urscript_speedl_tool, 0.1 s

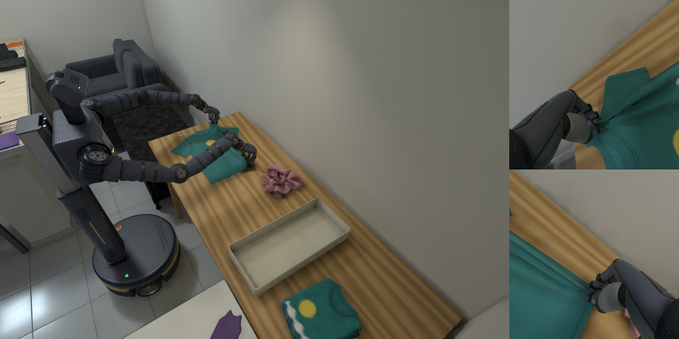R -38 1045 1170, 0 100 0, 85 0 53, 0, tips 16 37 125, 21 51 126, 2 48 125, -12 47 122, -28 49 109. L -263 1045 1528, 0 100 1, -84 0 -54, 0, tips 15 -36 125, 22 -52 126, 3 -51 125, -12 -47 122, -28 -48 109. Base. Camera 1896, 0 69 72, 100 0 0

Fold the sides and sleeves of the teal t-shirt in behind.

speedl(in_tool([-0.003, 0.008, -0.107, -0.19, -0.01, 0.01]), a=5) # right
rq_move(255) # right
set_thumb([0.000, 0.000, 0.000]) # right
set_index([0.000, 0.000, 0.000]) # right
set_middle([0.000, 0.000, 0.000]) # right
set_ring([0.000, 0.000, 0.000]) # right
set_little([0.000, 0.000, 0.000]) # right
speedl(in_tool([0.002, -0.011, -0.109, 0.21, 0.03, 0.00]), a=5) # left
rq_move(255) # left
set_thumb([0.000, 0.000, 0.000]) # left
set_index([0.000, 0.000, 0.000]) # left
set_middle([0.000, 0.000, 0.000]) # left
set_ring([0.000, 0.000, 0.000]) # left
set_little([0.000, 0.000, 0.000]) # left
set_base([0.000, 0.000, 0.00])
